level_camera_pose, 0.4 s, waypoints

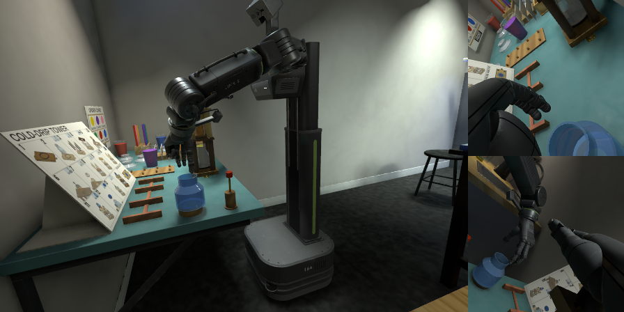R -109 34 869, -12 88 -47, -21 -48 -85, 25, tips 47 87 62, 23 121 81, 4 129 86, -15 122 82, -33 103 71. L -145 155 565, 0 100 0, 52 0 -85, 68, tips 12 1 104, 20 -80 106, 5 -79 105, -8 -34 55, -18 -32 50. Base. Camera 1032, -2 24 97, 100 7 0
R473509467488588453479452415025t500500500i500500500m500500500r500500500l500500500 L464539391500600500552500415068t500500500i500500500m500500500r500500500l500500500 B500500500

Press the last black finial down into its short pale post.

R469502471488587453476451416025t500500501i500501499 L464528393500600500555500416043t500488500i500513500m500512500
